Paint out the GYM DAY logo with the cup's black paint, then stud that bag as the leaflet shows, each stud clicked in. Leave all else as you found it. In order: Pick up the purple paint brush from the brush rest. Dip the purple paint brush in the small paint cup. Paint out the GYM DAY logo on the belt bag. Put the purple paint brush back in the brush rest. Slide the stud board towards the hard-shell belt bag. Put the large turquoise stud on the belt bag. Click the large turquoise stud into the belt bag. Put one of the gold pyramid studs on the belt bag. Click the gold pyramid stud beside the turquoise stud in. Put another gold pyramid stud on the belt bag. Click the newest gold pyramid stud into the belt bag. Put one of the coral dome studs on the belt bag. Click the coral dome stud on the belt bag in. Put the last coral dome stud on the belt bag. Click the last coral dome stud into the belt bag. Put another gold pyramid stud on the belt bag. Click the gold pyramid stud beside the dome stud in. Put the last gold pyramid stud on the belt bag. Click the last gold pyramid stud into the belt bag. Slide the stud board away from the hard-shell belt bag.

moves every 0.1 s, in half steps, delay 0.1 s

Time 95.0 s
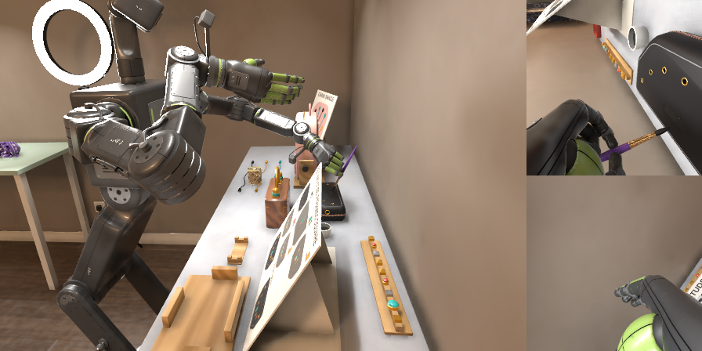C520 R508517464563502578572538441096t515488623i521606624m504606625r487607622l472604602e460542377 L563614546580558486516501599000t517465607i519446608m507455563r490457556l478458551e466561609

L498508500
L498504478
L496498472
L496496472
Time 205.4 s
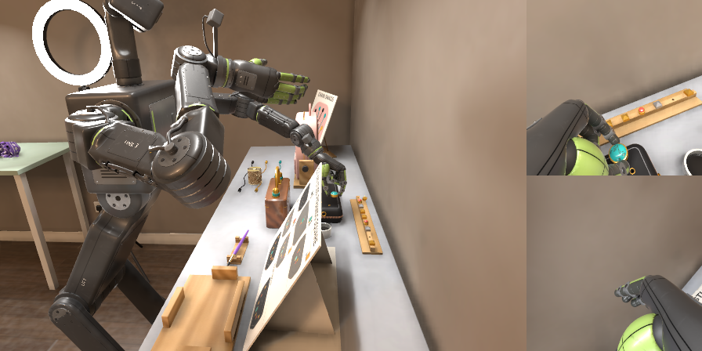C520 R510517463556502583576538448096t515488623i521606624m504606625r487607622l472604602e470542372 L549621525495593463401500513011t515470624i515435626m507455563r490457556l478458551e473554596

L457498587t500494499i500505499m500501501r500500501l500500501e443472539
L463496577500500498500m500501502r500501502l500501502
L467498562t500494499m500501503r500501502
L479506540r500500502
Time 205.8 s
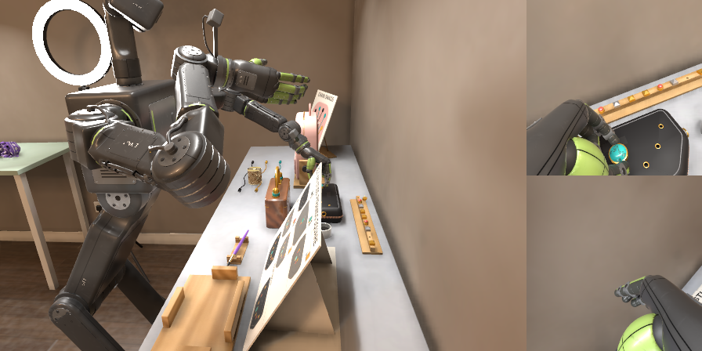C520 R510517463556502583576538448096t515488623i521606624m504606625r487607622l472604602e470542372 L539621545495593463401501513011t515471625i515434626m507456564r490458557l478459552e457548606

L488514522
L494510508
hold
hold
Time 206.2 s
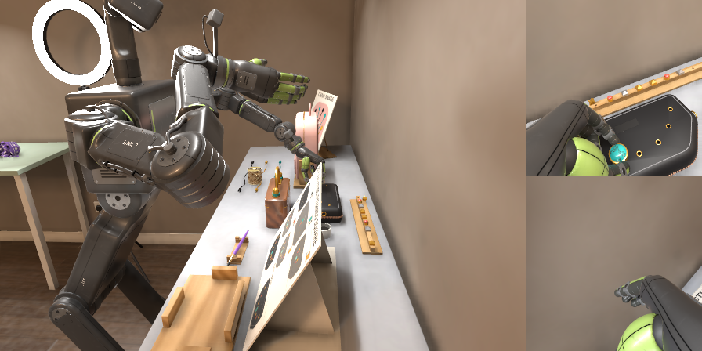C520 R510517463556502583576538447096t515488623i521606624m504606625r487607622l472604602e470542372 L537624550495593462401500514011t515471625i515434626m507456566r490458559l478459553e455548607

hold
hold
hold
L498498496
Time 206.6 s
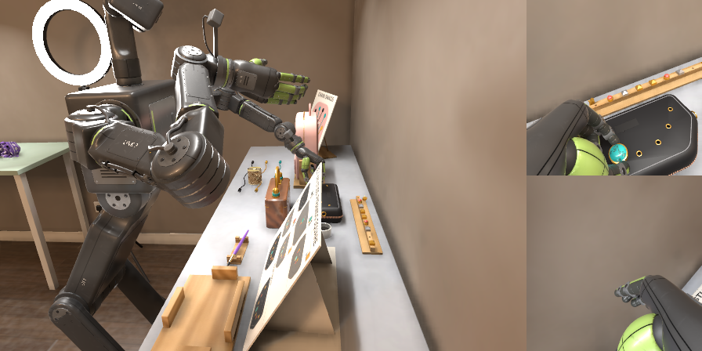C520 R510517463556502583576538447096t515488623i521606624m504606625r487607622l472604602e470542372 L537623550495593462401500514011t515471625i515434626m507456566r490458559l478459553e455548607

hold
hold
hold
L496500488
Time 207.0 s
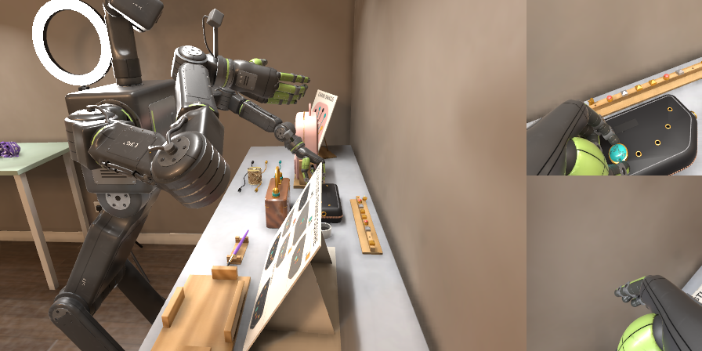C520 R510517463556502583576538447096t515488623i521606624m504606625r487607622l472604602e470542372 L537624550495593462401500514011t515471625i515434626m507456566r490458559l478459553e455548607

L496502478
L496504474
L494504474
L494506478
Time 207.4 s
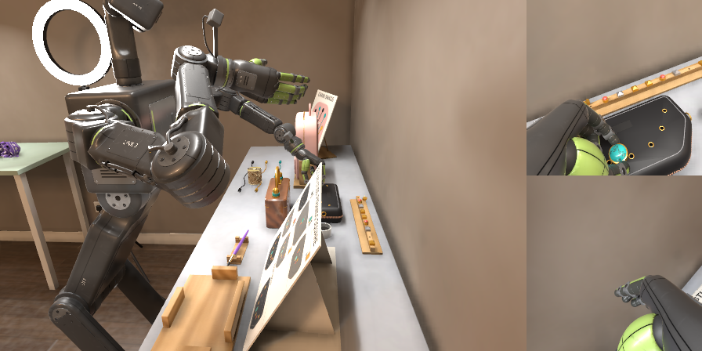C520 R510517463556502583576538447096t515488623i521606624m504606625r487607622l472604602e470542372 L537625546495593462401500513011t515471625i515434626m507456566r490458559l478459553e457549606

L496508484
L498504490
hold
hold
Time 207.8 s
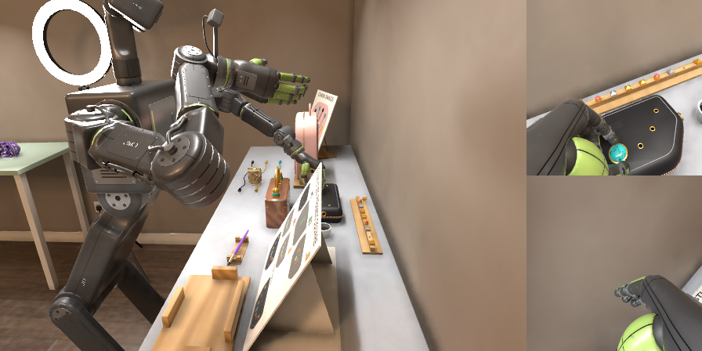C520 R510517463556502583576538447096t515488623i521606624m504606625r487607622l472604602e470542372 L536626543495593462401500514011t515471625i515434626m507456566r490458559l478459553e458550605

hold
L498502500
L498506500
L498508500
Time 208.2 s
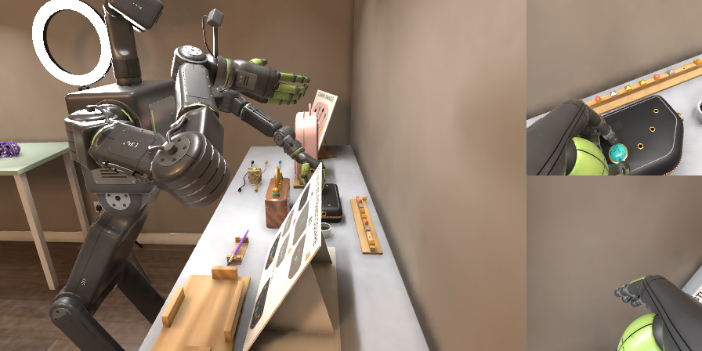C520 R510517463556502583576538447096t515488623i521606624m504606625r487607622l472604602e470542372 L536627543495593462401500514011t515471625i515434626m507456566r490458559l478459553e458550605

L498506498
L498504498
Lt499493498i501508498l501500501
Lt499492498i502509498l501500500
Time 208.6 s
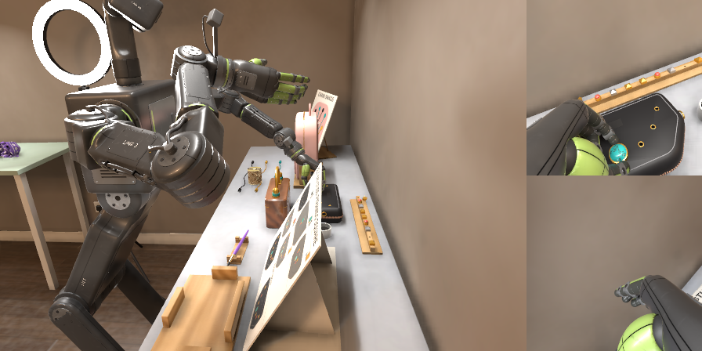C520 R510517463556502583576538447096t515488623i521606624m504606625r487607622l472604602e470542372 L536628543495593462401500513011t515471625i515434626m507456566r490458559l478459553e458551605

Lt499491497i502510497m500499499r499500499l500499499
L498500498502500500500t499493498i501508498
Lt500498500i500503500m500500499r500500499l500500501
Lt500501500i499498500m500501501r501500501l500501501
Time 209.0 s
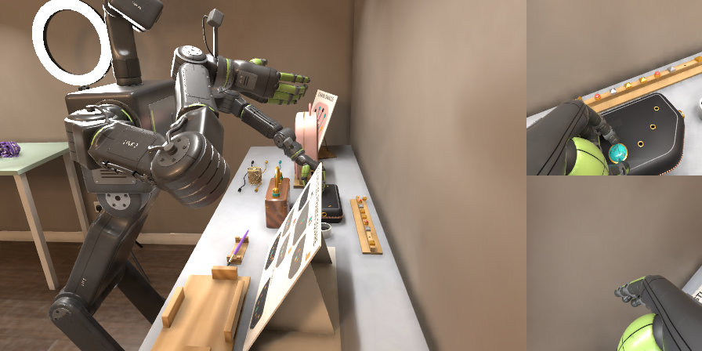C520 R510517463556502583576538447096t515488623i521606624m504606625r487607622l472604602e470542372 L536628543495593463401500514011t515471624i515435625m507455565r490458558l478459552e459551605

Lt501503500i500497500
Lt500505500i500495500
hold
Lt500504500i500498500
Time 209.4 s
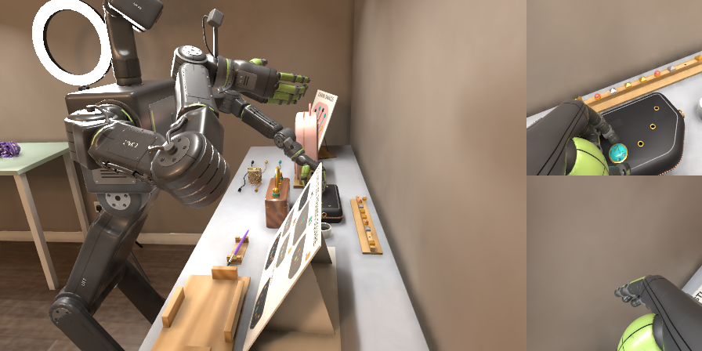C520 R510517463556502583576538447096t515488623i521606624m504606625r487607622l472604602e470542372 L536628543495593463401500514016t515475624i515430626m507456566r491458559l478460553e459551605

hold
L498496498
L498488498
L498480498
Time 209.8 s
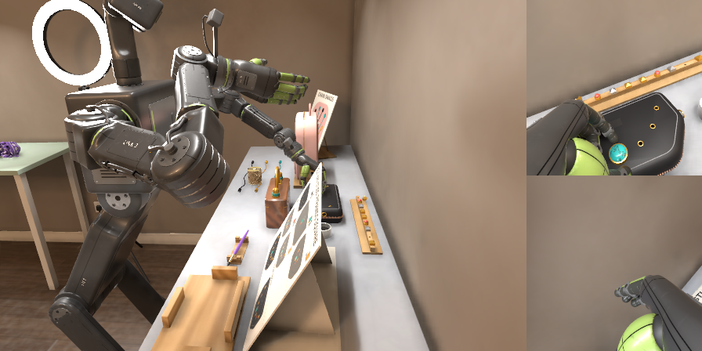C520 R510517463556502583576538447096t515488623i521606624m504606625r487607622l472604602e470542372 L536628543495593463401500514019t515477624i515429626m507456566r491458559l478460553e458551605

L498478498500498500500m500500503r499500502l501501502
L500480498t500499500m500500506r499500503l501501504
L500488498500500500500i500501500m500500506r499500503
Lm499500505r500500502l500500503
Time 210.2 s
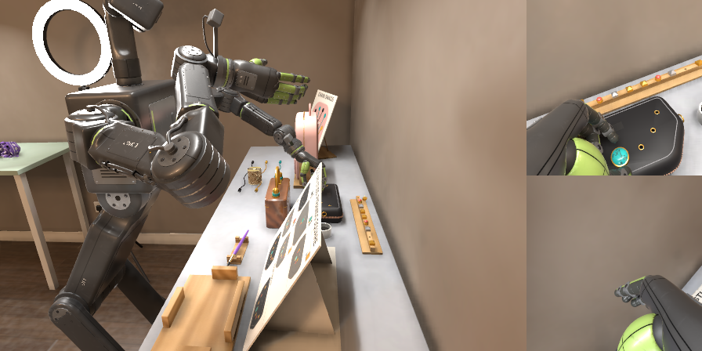C520 R510517463556502583576538447096t515488623i521606624m504606625r487607622l472604602e470542372 L537624543495593463401500513019t515477624i515429626m507457570r490458562l479461556e458550606

Lr500500502
L498496498l500500502
Lt500495500i500506500r500502503
hold
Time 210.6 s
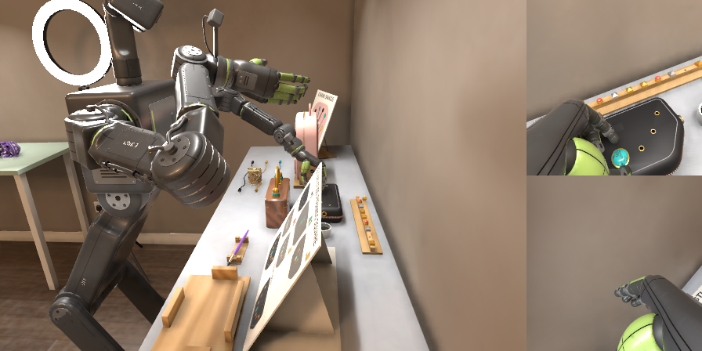C520 R510517463556502583576538447096t515488623i521606624m504606625r487607622l472604602e470542372 L537624543495593463401500513018t515476624i515430626m506457574r490458564l478461559e458550606

Li500507500
Lt499496500i500507500
Lt500496500i501507500
Lt500496500i501507499
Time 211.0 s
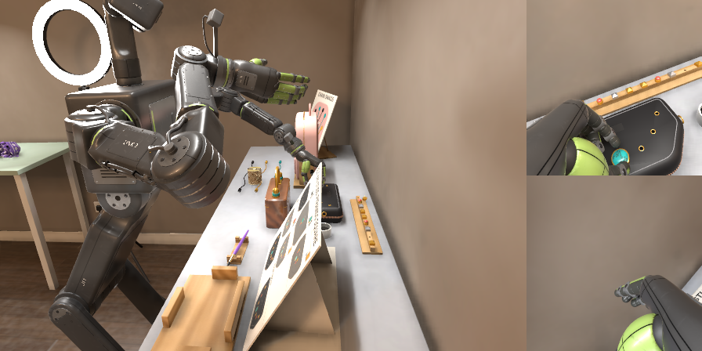C520 R510517463556502583576538447096t515488623i521606624m504606625r487607622l472604602e470542372 L536624543495593463401500513009t515471624i515438626m506457574r490460566l478461559e458550606

Lt500496500i501507500
Lt500496500i500506500
Lt500496500i501506499
Lt500495500
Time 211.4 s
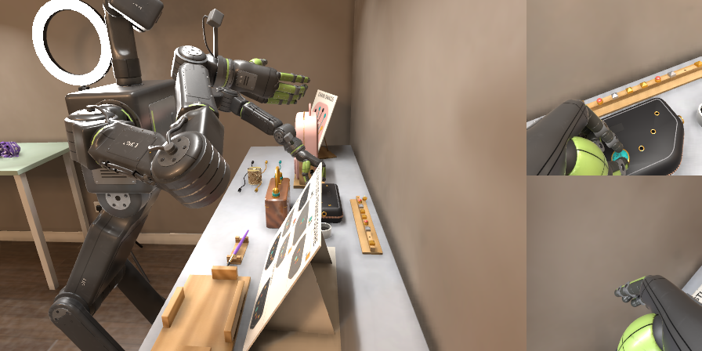C520 R510517463556502583576538447096t515488623i521606624m504606625r487607622l472604602e470542372 L536624543495593463401500513000t515466624i516446626m506457574r490460566l478461559e458550606

Lt500495500
L498498498t500495500
Lt500495500
Lt500494498i500505498
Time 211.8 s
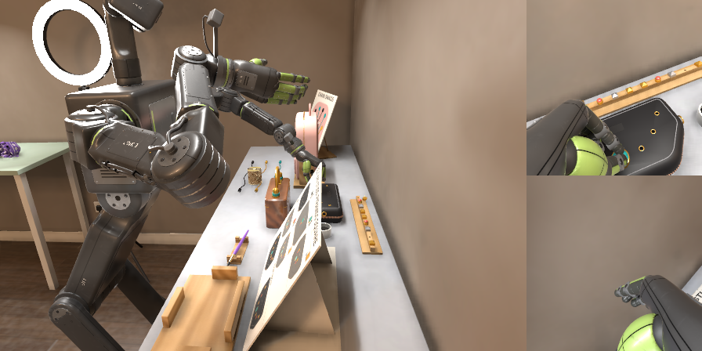C520 R510517463556502583576538447096t515488623i521606624m504606625r487607622l472604602e470542372 L537624543495593463401500513000t515461625i517449625m506457574r490460566l478461559e458550606

L500498498m500500498r500500498l501500498
Lm501500497r500500497
L498498498i501505499m501500497r500500497l501500497
Lm500500497r500500497
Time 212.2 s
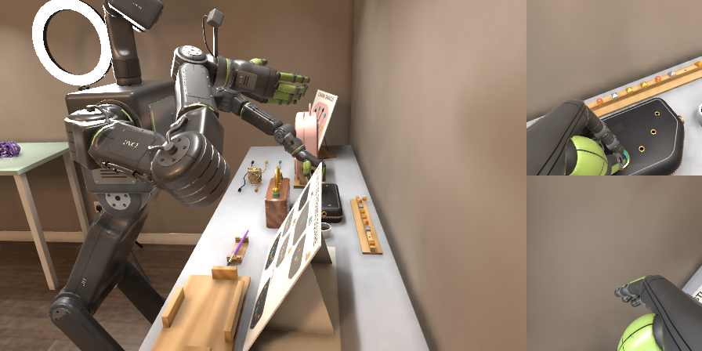C520 R510517463556502583576538447096t515488623i521606624m504606625r487607622l472604602e470542372 L537625543495593463401500513000t515460624i517449625m506457572r490460564l479461558e458550606

Lm500500497r500499498l500499498
L498498500t501496499r500499498
L498500500
L498506498i501504499
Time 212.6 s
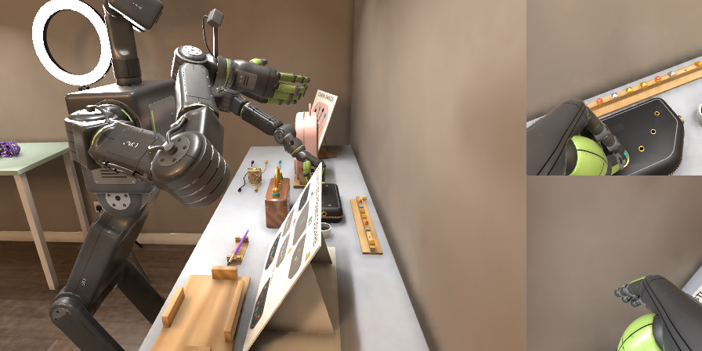C520 R510517463556502583576538447096t515488623i521606624m504606625r487607622l472604602e470542372 L537625543495593463401500513000t515461624i517450625m507457568r490459561l479460555e458550606

L498514498t500495498
L498520498t500492497i501506497
L496528498m500500501r500500501l500501501
L496534498m500500502
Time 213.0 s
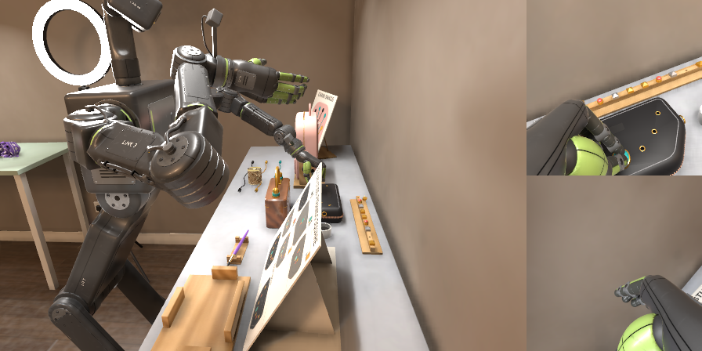C520 R510517463556502583576538448096t515488623i521606624m504606625r487607622l472604602e470542372 L537625543496593462401501513000t515463625i518452625m507457568r490459561l479460555e458551605

L496538498r500500501
L494538500t500487497i500504499r500500501
hold
L494540500
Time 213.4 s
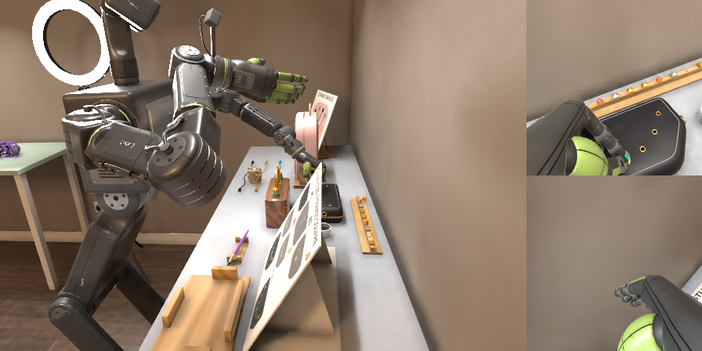C520 R509517463556502583576538448096t515488623i521606624m504606625r487607622l472604602e470542372 L537626543497592462401502513000t515465625i518453624m507457570r490459562l478461556e459551605

hold
L494538500t501487496l501500501
L494522500t501493497i500498500m500500501r500500501
L494506500t500502499i498488502m500500503r500500502l500500502
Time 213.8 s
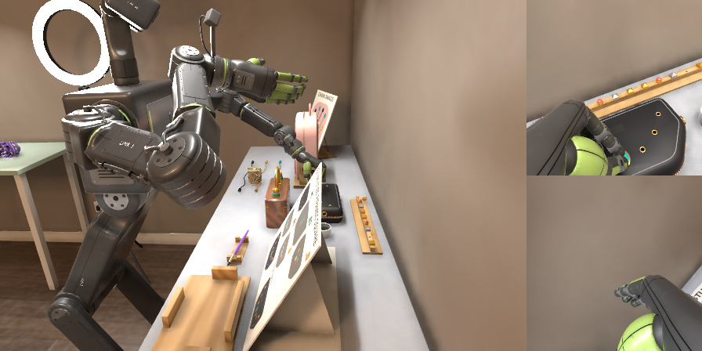C520 R509517463556502583576538448096t515488623i521606624m504606625r487607622l472604602e470542372 L537625543497592462401502513000t515465625i517452625m507457570r490459563l479461557e459551605

L496488498t500510499i498481501m500500504r500500502l500500502
L502474492t500511500i498480501r500500502
L522470478r500500502l500500501
L540482463i499496500e544502477
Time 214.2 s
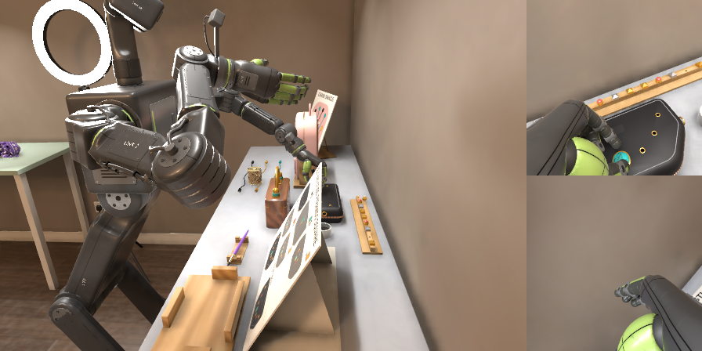C520 R511518463556502583576538447096t515488623i521606624m504606625r487607622l472604602e470542372 L538623543495593463401500513011t515472624i516435626m507457574r490459565l479461559e458550605

L559494451
L575498443
L579498439
L579496439
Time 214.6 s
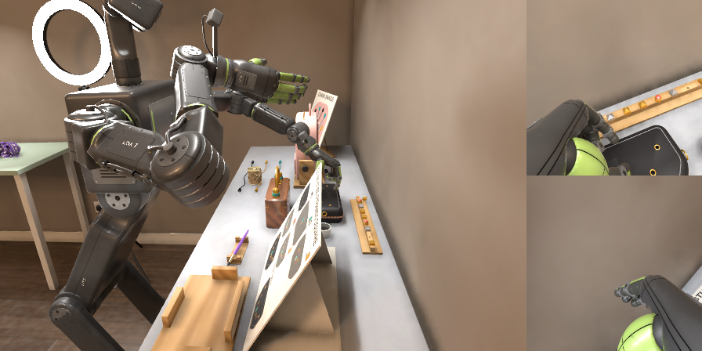C520 R510517463556502583576538447096t515488623i521606624m504606625r487607622l472604602e470542372 L552622531495593463401500513016t515475624i515431626m507457574r490459566l478461559e474553594

L575498441500500498500
L571502445e563512429
L555518457500500498500e551514435
L540532471
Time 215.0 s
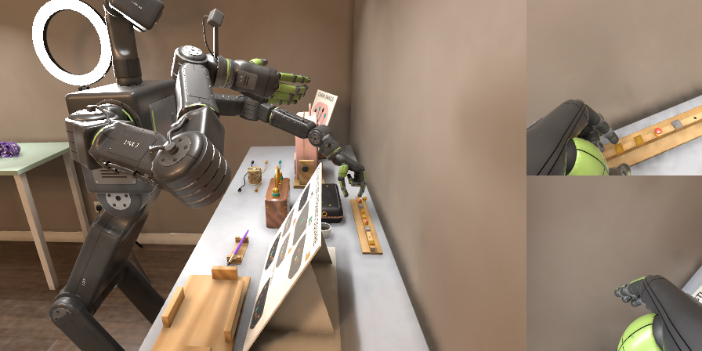C520 R510517463556502583576538447096t515488623i521606624m504606625r487607622l472604602e470541372 L569623519495593463401500514016t515475624i515431626m507457574r490459566l478461559e487556580

L522536484
L510528492
L502516498
L500502500500500500500
